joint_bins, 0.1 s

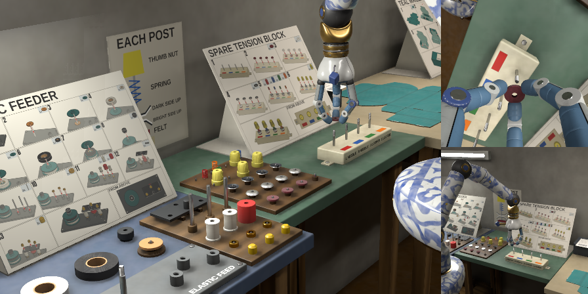R joints 14 34 -27 101 19 50 -34, 446 -262 106, -1 0 -100, 97 -25 -1, 20, tips 0 -18 147, 16 9 147, -15 9 147. Torso joints 521. Base. Camera -34 1266 582, 44 -84 -32, -89 -45 -4

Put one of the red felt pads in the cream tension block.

128 128 128 128 128 128 128 9 128 128 128 128 128 128 128 128 128 128 128 128 128
